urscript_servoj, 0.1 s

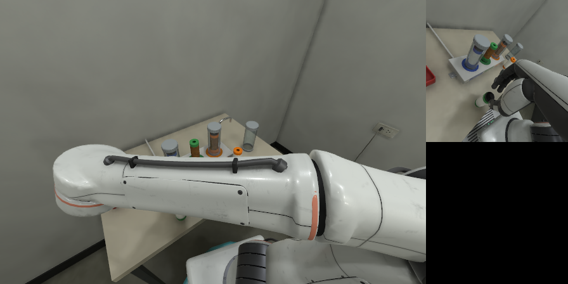R joints -61 -25 127 -71 112 76, 307 175 154, 0 0 -100, 66 -75 0, 33, tips 21 40 177, 34 94 178, 9 94 178, -14 59 85, -31 57 77. Torso joints 315. Camera 20 133 609, 72 -21 -67, -28 -96 0
servoj([-1.0647, -0.4324, 2.2120, -1.2355, 1.9532, 1.3288])
rq_move(194)
set_thumb([0.021, 0.040, 0.177])
set_index([0.034, 0.094, 0.178])
set_middle([0.009, 0.094, 0.178])
set_ring([-0.014, 0.059, 0.085])
set_little([-0.031, 0.057, 0.077])
set_torso([0.315])

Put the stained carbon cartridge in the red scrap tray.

servoj([-1.0483, -0.4625, 2.1518, -1.2647, 1.9613, 1.1747])
rq_move(153)
set_thumb([0.021, 0.028, 0.176])
set_index([0.034, 0.104, 0.178])
set_middle([0.009, 0.105, 0.178])
set_ring([-0.014, 0.058, 0.091])
set_little([-0.030, 0.057, 0.078])
